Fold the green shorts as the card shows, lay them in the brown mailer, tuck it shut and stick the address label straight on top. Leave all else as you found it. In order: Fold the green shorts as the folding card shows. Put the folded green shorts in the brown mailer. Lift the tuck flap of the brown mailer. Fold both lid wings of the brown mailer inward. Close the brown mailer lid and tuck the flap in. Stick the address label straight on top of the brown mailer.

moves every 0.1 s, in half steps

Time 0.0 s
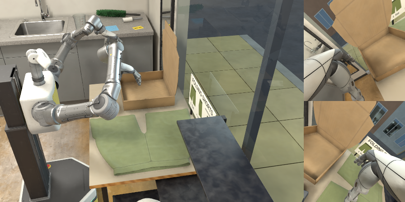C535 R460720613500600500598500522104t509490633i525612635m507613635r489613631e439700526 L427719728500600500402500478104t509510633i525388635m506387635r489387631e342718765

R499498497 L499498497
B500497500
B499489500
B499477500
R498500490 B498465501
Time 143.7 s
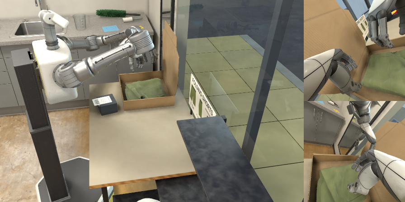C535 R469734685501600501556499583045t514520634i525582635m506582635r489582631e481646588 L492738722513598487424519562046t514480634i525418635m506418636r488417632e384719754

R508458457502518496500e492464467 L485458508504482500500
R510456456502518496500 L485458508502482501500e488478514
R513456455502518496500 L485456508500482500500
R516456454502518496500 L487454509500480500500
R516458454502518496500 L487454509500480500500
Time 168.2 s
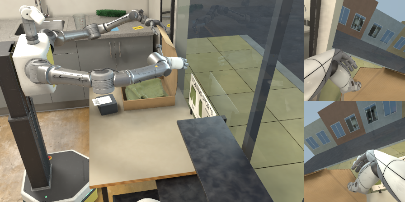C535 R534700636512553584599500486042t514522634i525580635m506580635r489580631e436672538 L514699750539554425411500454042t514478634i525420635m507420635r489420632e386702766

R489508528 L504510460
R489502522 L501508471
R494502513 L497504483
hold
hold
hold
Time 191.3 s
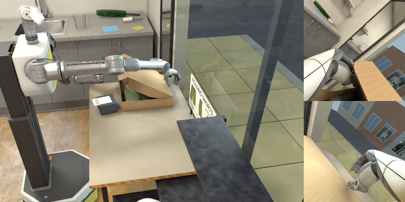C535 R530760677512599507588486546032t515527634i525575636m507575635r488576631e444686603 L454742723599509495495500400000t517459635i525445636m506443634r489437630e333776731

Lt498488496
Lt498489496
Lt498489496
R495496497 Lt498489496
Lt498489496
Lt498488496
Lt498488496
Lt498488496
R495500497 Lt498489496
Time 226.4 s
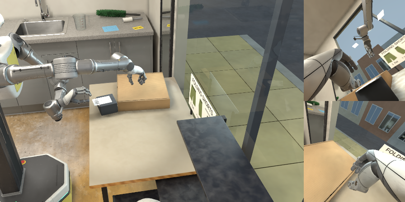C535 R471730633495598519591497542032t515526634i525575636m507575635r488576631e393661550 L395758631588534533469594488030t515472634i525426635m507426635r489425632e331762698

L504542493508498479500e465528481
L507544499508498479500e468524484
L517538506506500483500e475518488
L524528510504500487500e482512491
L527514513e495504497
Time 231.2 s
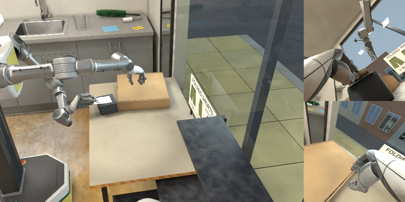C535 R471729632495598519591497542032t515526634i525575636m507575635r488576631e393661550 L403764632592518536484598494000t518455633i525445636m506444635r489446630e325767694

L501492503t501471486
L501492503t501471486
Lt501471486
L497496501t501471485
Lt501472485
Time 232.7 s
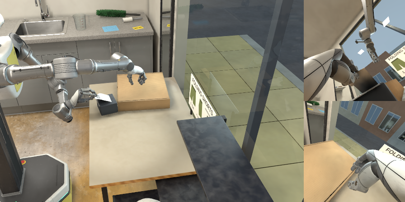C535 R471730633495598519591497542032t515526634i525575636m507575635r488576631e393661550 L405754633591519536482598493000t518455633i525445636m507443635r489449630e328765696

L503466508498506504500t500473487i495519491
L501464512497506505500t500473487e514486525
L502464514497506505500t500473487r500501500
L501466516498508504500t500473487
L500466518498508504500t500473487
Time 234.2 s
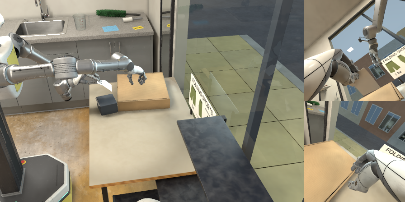C535 R471730633495598519591497542032t515526634i525575636m507575635r488576631e393661550 L410735648592536516465593494000t518455633i526445636m507443635r489452630e331755721

L506490521t500473487
L502492514499504502500t500473487r500501499
Lt500473487
Lt500473487
L497498501t499473487
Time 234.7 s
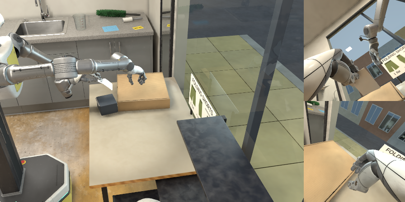C535 R471730633495598519591497542032t515526634i525575636m507575635r488576631e393661550 L411734650592537513463593494000t518455633i526445636m507443635r489453629e330753725

Lt499473487
Lr500494500
hold
Lr500494500
Lr500494500
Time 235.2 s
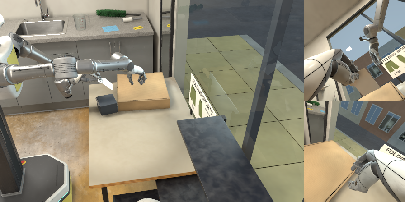C535 R471730633495598519591497542032t515526634i525575636m507575635r488576631e393661550 L411734650592537513463593494000t518455633i526445636m507443635r489447629e330753725

Lr500493500
Lr500493501
Lr500491501
Lr500491502
hold
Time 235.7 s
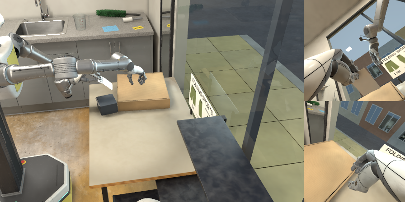C535 R471730633495598519591497542032t515526634i525575636m507575635r488576631e393661550 L411734650592537513463593494000t518455633i526445636m507443635r489435630e330753725

hold
L505498507
L516498517499500502500
L526500528499502502500e504480524
L534500535501502503500e505474531
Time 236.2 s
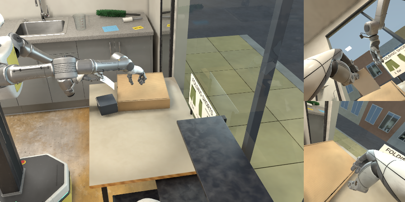C535 R471730633495598519591497542032t515526634i525575636m507575635r488576631e393661550 L415734654591538513462592494000t518455633i526445636m507443635r489432631e330751727

L537500538501502503500e505474531
L537500538500502504500e503476530
L537500538498502504500e502476528
L538500536498502504500
L538500536501502503500
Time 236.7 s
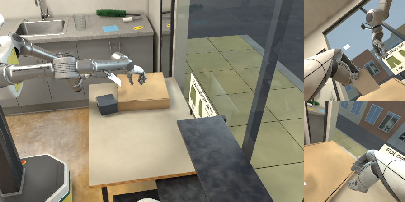C535 R471729633495598519591497542032t515526634i525575636m507575635r488576631e393661550 L425735663590541511459591495000t518455633i526445636m507443635r489432631e330745735

L538500536501502503500
L532500534499502502500
L528500529499502502500e505480518
L520500523499502502500
L513498515
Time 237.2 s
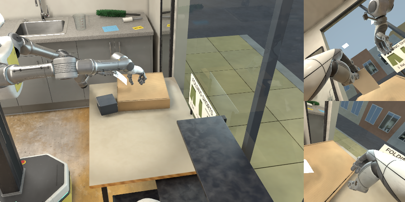C535 R471730633495598519591497542032t515526634i525575636m507575635r488576631e393661550 L434735672590543509457590495000t518455633i526445636m507443635r489432631e331740740

L505496507
hold
L498498499
hold
hold
hold
L496498498
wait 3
B502500500
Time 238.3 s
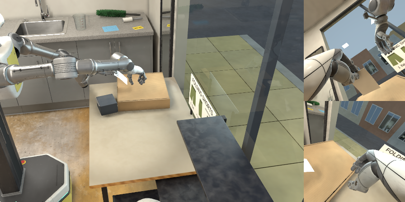C535 R471730633495598519591497542032t515526634i525575636m507575635r488576631e393661550 L435735672590543509457590495000t518455633i526445636m507443635r489432631e331740740

B509500500
L498500499 B520500500
B530500500
L506504501501500503500 B537500500
L504502502 B542500500
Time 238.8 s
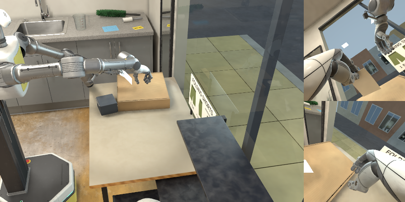C535 R480729635495598519591497542032t515526634i525575636m507575635r488576631e404662553 L444735674590543509457590495000t518455633i526445636m507443635r489432631e342740743

B545500500
B545500500
B542500500
B536500500
B528500500
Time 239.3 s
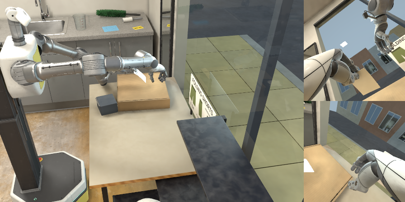C535 R503730640495598519591497542032t515526634i525575636m507575635r488576631e426661557 L466736679589544509456590496000t518455633i526445636m507443635r489432631e364740748

B519500500
hold
hold
hold
hold
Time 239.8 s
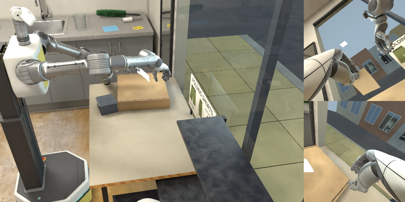C535 R508729641495598519591496542032t515526634i525575636m507575635r488576631e430661558 L472735681589544509456590496000t518455633i526445636m507443635r489432631e368740749

hold
hold
hold
hold
hold
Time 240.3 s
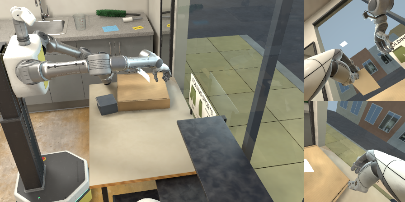C535 R509730641495598519591497542032t515526634i525575636m507575635r488576631e431661558 L473735681589544509456590496000t518455633i526445636m507443635r489432631e368740749

hold
hold
L500504500
L500508500
L498516499498498499500
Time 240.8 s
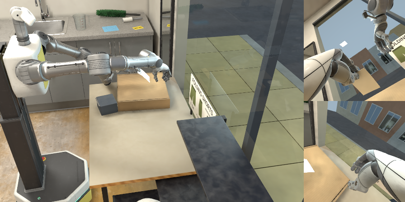C535 R509730641495598519591497542032t515526634i525575636m507575635r488576631e431661558 L473736681589544509456590496000t518455633i526445636m507443635r489432631e368740748

L499520497
L501522498498498499500
L500522500
L497522501497498501500
L497522501
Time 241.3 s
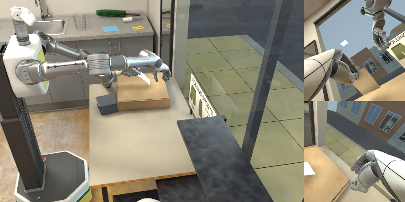C535 R509730641495598519591497542032t515526634i525575636m507575635r488576631e431661558 L473743681589544510456590493000t518455633i526445636m507443635r489432631e367744746

L498520499e501506494
L496520498498500499500e501504494
L492518498497500501500e497506496
L487518500498500504500e495508497
L485518499499500506500e494506499
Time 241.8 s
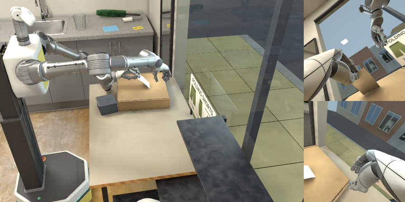C535 R509730641495598519591497542032t515526634i525575636m507575635r488576631e431661558 L472748680589545510456589492000t518455633i526445636m507443635r489432631e366746745

L483516498499500506500
L483514498499500506500
L485514499500500509500
L487514500500500509500
L489512499501502507500
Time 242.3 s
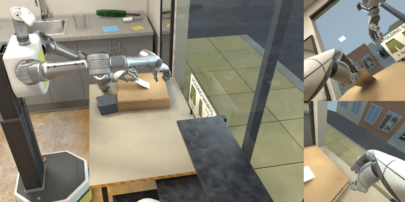C535 R509730641495598519591497542032t515526634i525575636m507575635r488576631e431661558 L468753680585551509449586491000t518455633i526445636m507443635r489432631e363748746

L491510500501502507500
L494508499501502507500
L496506500
L497502501501500503500
L497500501
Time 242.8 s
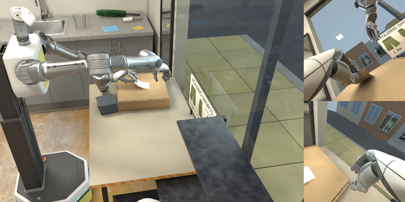C535 R509730641495598519591497542032t515526634i525575636m507575635r488576631e431661558 L467756680583556509445583492000t518455633i526445636m507443635r489432631e362748747

hold
hold
R488502507t501504500i500495500m500497500r500496500 L498498499499500502500
R476508517t501507500i500492500m500493500r500493500 L496500498
R464514529499498502500t502510500i500489500m500490500r500490500 L497502496500500504500
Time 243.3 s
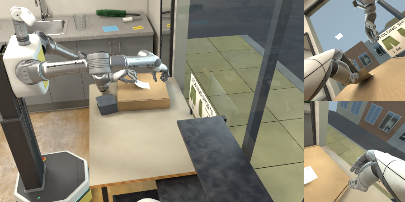C535 R506731643495598519591497542022t515531634i525569636m507570635r488571631e431660559 L467756680582557509444582492000t518455633i526445636m507443635r489432631e362748747

R457518537497496501500t502510500i500493499m500489500r500490500 L496504498502498505500
R456522541t501504500i500494499m500495500r500495500 L496502498500498504500
R456522541499498502500t501503500m500496500r500496500 L497504496500498504500
R457524541499498502500i499498500m500499500 L497504496499498506500
R464526542t500506498i499497499m500498499 L497504496501498507500e510494498
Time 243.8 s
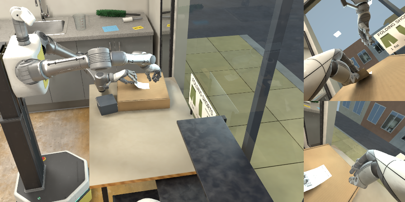C535 R495737654493598517590498544007t517539634i525562635m507562635r488562631e431657565 L467758679579561510440579491000t518455633i526445636m507443635r489432631e363748745

R466528541497498501500t500502500i500499500m500499500 L496504498
R470528543497496501500t500503500i500499500m500499500 L496504498500500504500
R476528544t499498501i500501501 L496504498499500506500
R481528544499498502500e507516550 L496504498499500506500
R482530545e505518549 L496502498500500504500
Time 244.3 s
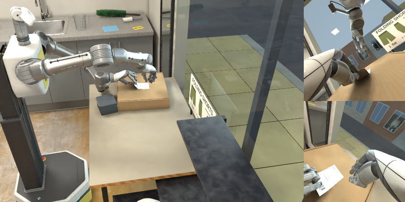C535 R489746666492598515589500546005t517540634i524561636m507561635r488562631e432658576 L466760679575565510436576491000t518455633i526445636m507443635r489432631e364748745

R484532546 L496504498499500506500
R485534544 L497504496499500506500
R485534544m500501500 L497502496500500504500
R485534539 L496502498500500504500
R489530532 L496504498500500504500
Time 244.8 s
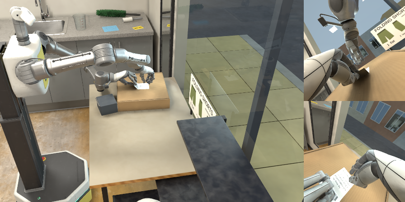C535 R486755677491598515589501546006t517539634i524561636m507561635r488562631e433663588 L466761679572568510432573491000t518455633i526445636m507443635r489432631e364747745

R493522523501500498500 L498504499500500504500
R494514517 L499504497
R494506508
R497500501
R499498497
hold
